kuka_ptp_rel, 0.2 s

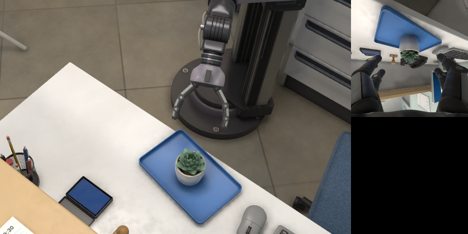R joints -71 45 26 0 -39 -90, 296 700 136, 26 74 -63, -94 33 0, 118, tips 19 -67 146, 18 67 146, -18 67 147, -18 -67 147. Torso joints 700. Camera 538 1494 1315, -12 -56 -82, -99 14 5

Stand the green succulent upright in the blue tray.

END
